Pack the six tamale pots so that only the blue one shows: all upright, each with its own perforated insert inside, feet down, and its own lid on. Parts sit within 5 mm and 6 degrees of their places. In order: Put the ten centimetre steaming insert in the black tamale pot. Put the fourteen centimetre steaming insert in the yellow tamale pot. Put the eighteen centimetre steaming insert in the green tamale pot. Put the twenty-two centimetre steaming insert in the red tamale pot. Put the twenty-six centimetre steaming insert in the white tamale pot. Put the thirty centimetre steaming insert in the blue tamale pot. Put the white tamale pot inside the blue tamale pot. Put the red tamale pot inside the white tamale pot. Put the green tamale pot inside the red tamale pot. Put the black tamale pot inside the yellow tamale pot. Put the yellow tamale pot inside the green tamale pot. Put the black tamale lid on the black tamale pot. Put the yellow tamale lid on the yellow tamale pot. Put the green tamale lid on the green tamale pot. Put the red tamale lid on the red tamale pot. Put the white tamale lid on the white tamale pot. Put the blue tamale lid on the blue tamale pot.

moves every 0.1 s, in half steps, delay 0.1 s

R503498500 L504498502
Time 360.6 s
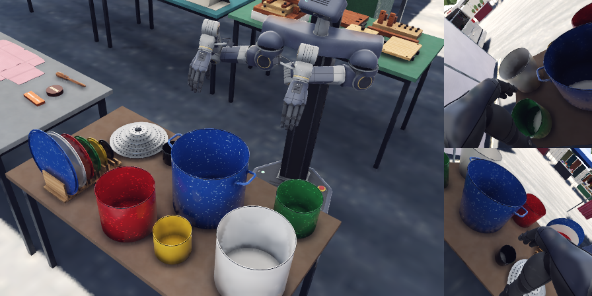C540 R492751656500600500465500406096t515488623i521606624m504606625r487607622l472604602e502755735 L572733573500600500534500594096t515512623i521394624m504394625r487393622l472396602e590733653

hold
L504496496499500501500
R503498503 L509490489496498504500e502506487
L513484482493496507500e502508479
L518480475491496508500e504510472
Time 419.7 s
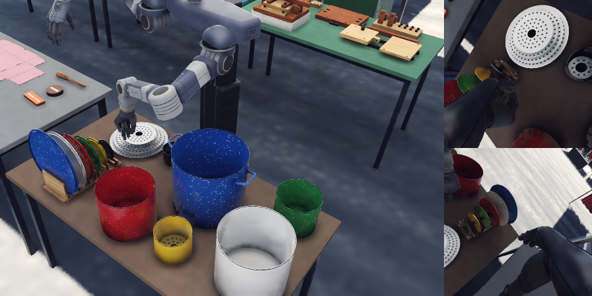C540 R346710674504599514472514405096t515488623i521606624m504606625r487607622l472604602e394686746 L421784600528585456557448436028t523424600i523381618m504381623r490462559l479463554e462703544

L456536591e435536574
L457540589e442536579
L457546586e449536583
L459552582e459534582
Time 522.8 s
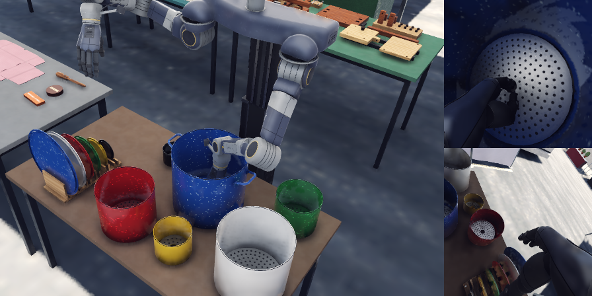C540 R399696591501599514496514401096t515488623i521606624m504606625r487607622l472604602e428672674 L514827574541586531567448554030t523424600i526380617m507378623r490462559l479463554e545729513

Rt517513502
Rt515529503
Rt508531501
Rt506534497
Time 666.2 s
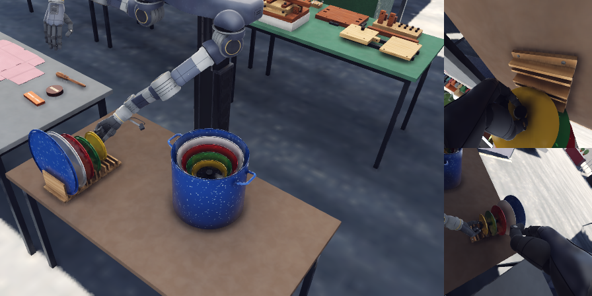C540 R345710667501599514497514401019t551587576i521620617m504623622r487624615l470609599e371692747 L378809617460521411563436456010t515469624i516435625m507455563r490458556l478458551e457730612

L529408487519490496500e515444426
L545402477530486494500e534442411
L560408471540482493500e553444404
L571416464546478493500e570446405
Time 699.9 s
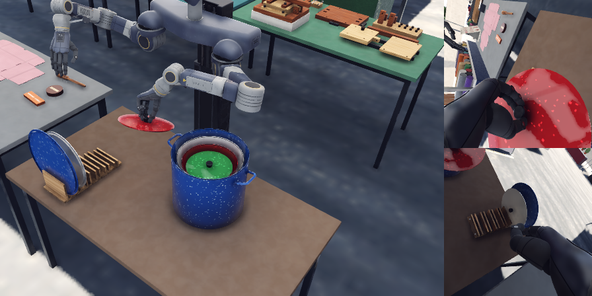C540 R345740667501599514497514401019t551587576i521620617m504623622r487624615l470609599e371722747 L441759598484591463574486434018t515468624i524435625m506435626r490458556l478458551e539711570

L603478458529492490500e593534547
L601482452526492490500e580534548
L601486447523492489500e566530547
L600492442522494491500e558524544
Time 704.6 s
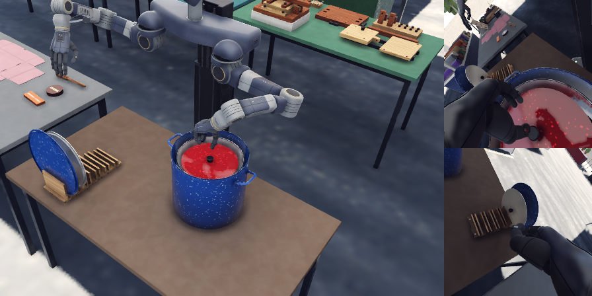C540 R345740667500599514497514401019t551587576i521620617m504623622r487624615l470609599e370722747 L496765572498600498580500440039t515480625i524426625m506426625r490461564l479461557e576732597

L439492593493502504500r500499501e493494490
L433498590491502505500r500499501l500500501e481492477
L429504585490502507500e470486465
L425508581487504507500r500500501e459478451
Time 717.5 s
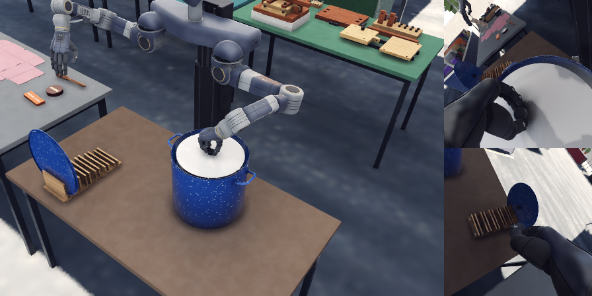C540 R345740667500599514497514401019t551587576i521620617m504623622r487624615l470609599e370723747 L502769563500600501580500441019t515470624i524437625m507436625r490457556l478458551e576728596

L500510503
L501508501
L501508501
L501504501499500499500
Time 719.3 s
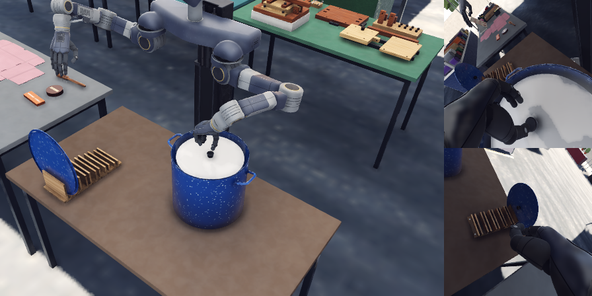C540 R345740667500599514497514401019t551587576i521620617m504623622r487624615l470609599e370723747 L497763567501600500580499440038t515480624i524426625m507426625r490459561l478460556e575725594

L412494558491502503500r500500502e469486466
L409502555489504505500r500500502e466490463
L406508552487504507500r500500502l500500501e455490457
L405512548486504508500e446488454
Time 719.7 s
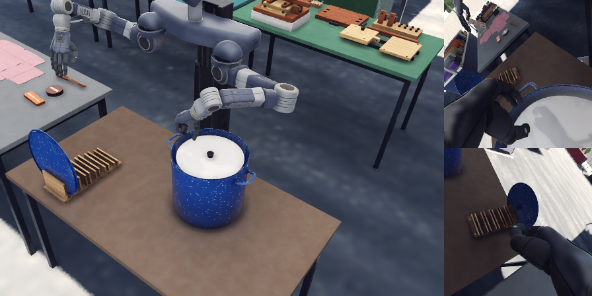C540 R345740667500599514497514401019t551587576i521620617m504623622r487624615l470609599e370723747 L478761578499600494579497439039t515480624i524426625m507426625r490459563l479461559e568722587

L404514543481504509500r500500502e436486453
L404518541480506511500r500501501e427480454
L403520536480506511500r500501501
L401522532477506511500
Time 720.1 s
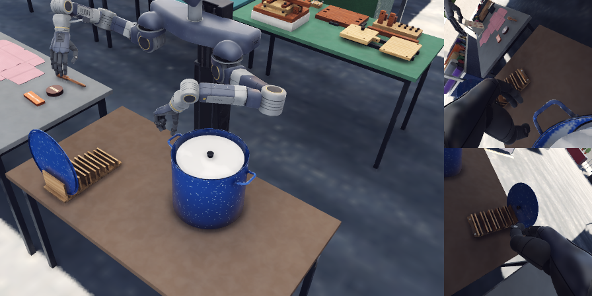C540 R345740667500599514497514401019t551587576i521620617m504623622r487624615l470609599e370723747 L456765587493598481577493436039t515480624i524426625m507426625r490459566l479461559e554718576

L400524528473506512500e402478463
L402526524471508513500e395474472
L400526519470508515500e393480479
L400528514467508514500e387488488
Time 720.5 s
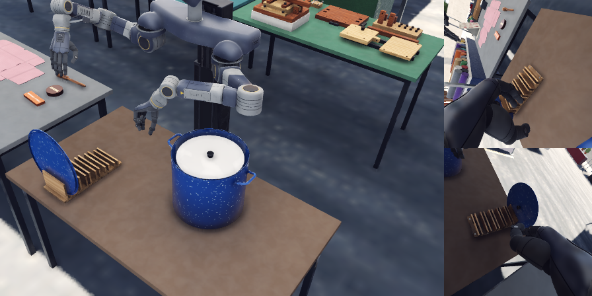C540 R345740667500599514497514401019t551587576i521620617m504623622r487624615l470609599e370723747 L434770593485592464574487434039t515480624i524426625m507426625r490460566l479461559e532712568

L399530509466510516500e387498496
L399532504464510517500
L401534500463510516500
L403534495461512517500
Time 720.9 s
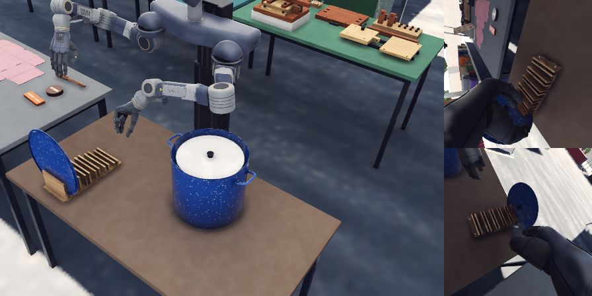C540 R345740667500599514497514401019t551587576i521620617m504623622r487624615l470609599e370723747 L411776595472578444572478434039t515480624i524426625m507426625r490460566l479461559e508712567

L403536490458512517500
L404538485458510517500
L404538483457510518500
L405540477457512518500e431556534
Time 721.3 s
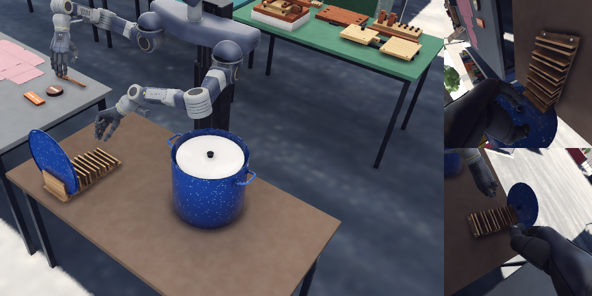C540 R345740667500599514497514401019t551587576i521620617m504623622r487624615l470609599e370723747 L388783593459556428569467436039t515480624i524426625m507426625r490460566l479461559e488721571

L406542473457512518500e439560538
L409544470454512518500e445568543
L415548467454512518500e450574549
L422546466458512517500
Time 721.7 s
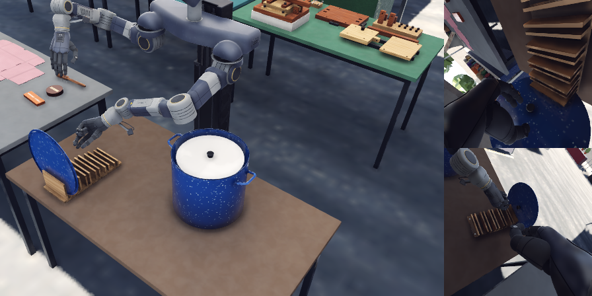C540 R345740667500599514497514401019t551587576i521620617m504623622r487624615l470609599e370723747 L367790588447525419569457442039t515480624i524426625m507426625r490460566l479461559e473734580

L441544473468510513500
L464536479478506509500
L485520487487504504500
L499506493
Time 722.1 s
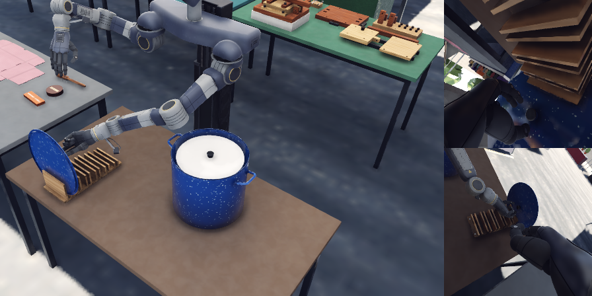C540 R345740667500599514497514401019t551587576i521620617m504623622r487624615l470609599e370723747 L352799583441501420570451448039t515480624i524426625m507426625r490460566l479461559e466747590

hold
hold
hold
hold
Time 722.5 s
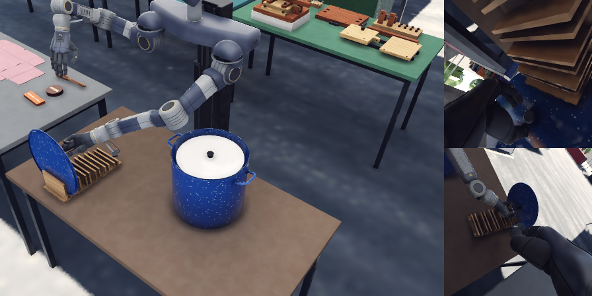C540 R345740667500599514497514401019t551587576i521620617m504623622r487624615l470609599e370723747 L352800582440499420569450449039t515480624i524426625m507426625r490460566l479461559e466748590

L504498499
hold
L504498499
hold
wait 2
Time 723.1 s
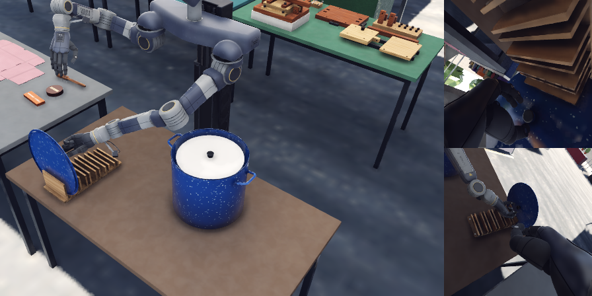C540 R345740667500599514497514401019t551587576i521620617m504623622r487624615l470609599e370723747 L352800581440499420569450449039t515480624i524426625m507426625r490460566l479461559e466748590

L496498493501498501500
L489498483
L487498480
L487498480
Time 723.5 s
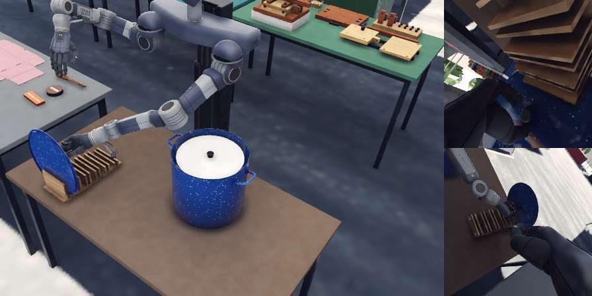C540 R345740667500599514497514401019t551587576i521620617m504623622r487624615l470609599e370723747 L350800579441499420570450449039t515480624i524426625m507426625r490460566l479461559e465749591

L488498481
L491496484
L496496490
hold
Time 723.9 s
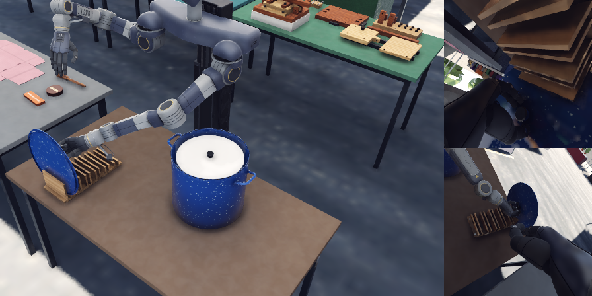C540 R345740667500599514497514401019t551587576i521620617m504623622r487624615l470609599e370723747 L347800575441499419570450449039t515480624i524426625m507426625r490460566l479461559e464749593

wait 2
L503498500
Lt500495500i500504500m500504500
hold
Lt500495500i500504500m500505500
Lt500496500i500504500m500505500
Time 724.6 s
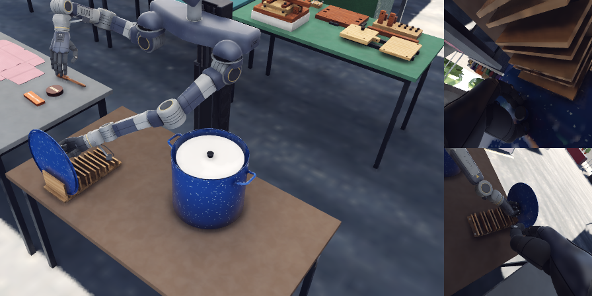C540 R345740667500599514497514401019t551587576i521620617m504623622r487624615l470609599e370723747 L347800575441499420570450449031t515476624i524430625m507430625r490460566l479461559e463749593

Lt500496500i500504500m500504500
Lt500496500i500504500m500505500
Lt500496500i500504500m500505500
Lt499500500i500504500m499500500
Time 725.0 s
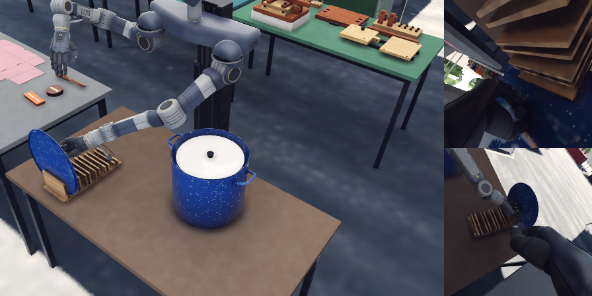C540 R345740667500599514497514401019t551587576i521620617m504623622r487624615l470609599e370723747 L347800575441499420570450449023t515472625i524434625m507435625r490460566l479461559e463749593

Li500502500m500499500
Lt500492498m500503499
Lt501485496i499504499m500507498r500500497l500499498
Lt501489497i499503499m500505498l501500497
L503496500t501489497i499505498m500506498r500500497l501499497
L500492500t502488497r500500497l501499497
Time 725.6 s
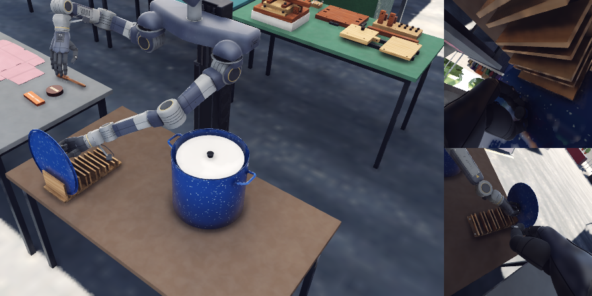C540 R345740667500599514497514401019t551587576i521620617m504623622r487624615l470609599e370723747 L347800575441499420570450449020t515471624i524435625m507436625r490460563l479461557e464749593

L500480500i499506498
L503466500t501488496m499507497r500500497l500500498
L504456502t500487496i498509498m499508497r500500497l500500498
L504456502t500486496i498510498l500500498e498466489
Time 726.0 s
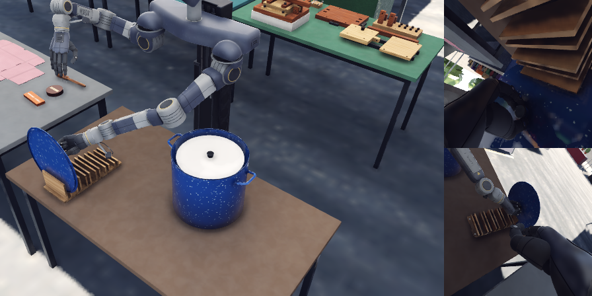C540 R345740667501599514497514401019t551587576i521620617m504623622r487624615l470609599e370723747 L347795575441499420570450449019t517469624i524434625m506436625r491460560l479460554e464747592

L503456500t499486496i498511497r499499498l500499498
L503456500r499499498
L503456500l500499499
L503456500
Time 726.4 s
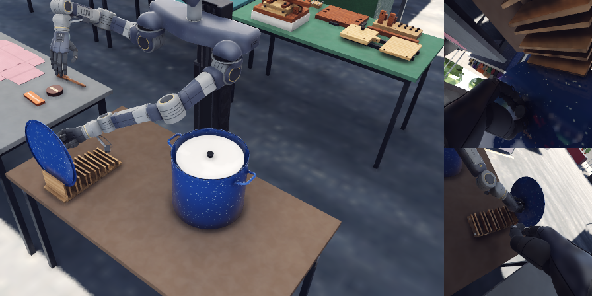C540 R345740667501599514497514401019t551587576i521620617m504623622r487624615l470609599e370723747 L347787575440499420570450449018t517469624i524434625m506437625r490459557l479459552e464740589

L503464500i498510497r500499499l500499499
hold
L504494502
Lt498486496r500498499
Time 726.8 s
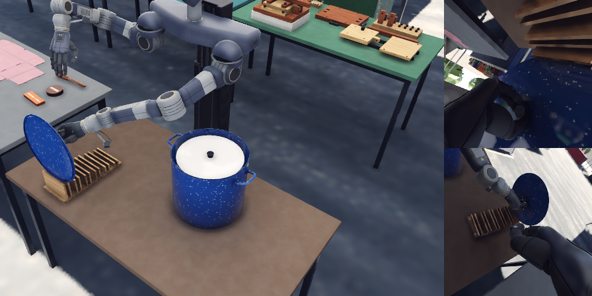C540 R345740667500599514497514401019t551587576i521620617m504623622r487624615l470609599e370723747 L347781575441499420570450449018t516469624i524434625m506437625r490458556l478458551e464735587

hold
hold
hold
L504496502
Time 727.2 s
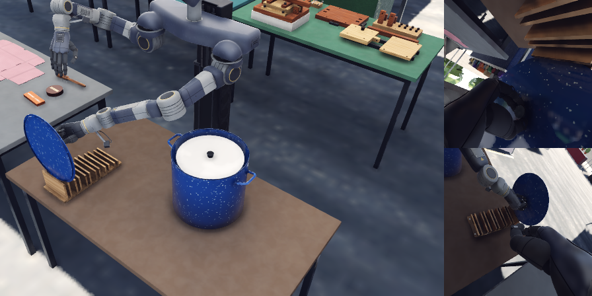C540 R345740667501599514497514401019t551587576i521620617m504623622r487624615l470609599e370723747 L347781575441499420570450449018t515469624i524435625m506437625r490457556l478458551e464735587

hold
hold
hold
L504472502
L506448500501500499500
